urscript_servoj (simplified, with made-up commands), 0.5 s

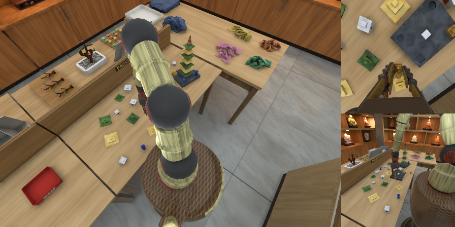R joints 42 24 43 96 2 18 11, 386 -317 875, 0 1 -100, -82 -58 -1, 25. Torso joints 353. Base. Camera 6 127 1828, 21 -45 -87, -90 -43 0
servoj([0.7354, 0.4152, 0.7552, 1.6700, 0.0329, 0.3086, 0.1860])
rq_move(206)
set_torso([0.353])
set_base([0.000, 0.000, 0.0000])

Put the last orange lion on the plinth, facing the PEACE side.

servoj([0.8702, 0.4286, 0.7634, 1.6548, 0.0082, 0.3018, -0.5635])
rq_move(223)
